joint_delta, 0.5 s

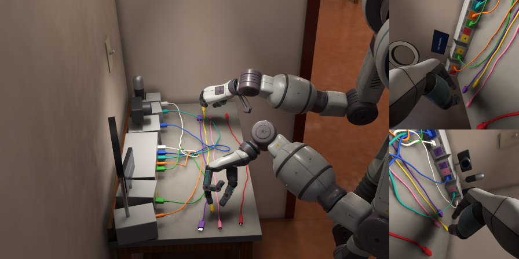R joints 8 14 -7 111 -19 -60 -10, 635 -327 79, 27 -59 -76, 96 25 15, 8, tips 21 38 153, 24 78 155, 8 54 93. L joints 7 17 -30 118 -44 -90 22, 514 231 78, 5 66 -75, -98 -12 -17, 7, tips 21 -39 153, 23 -77 155, 9 -54 92. Torso joints 563. Base. Camera 327 1274 1084, 19 -80 -57, -98 -21 -4

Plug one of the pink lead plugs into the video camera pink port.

R499490497494475509515499t500500500i500500500m500500500 L481504529507494480523501t500500500i499499500m500500500
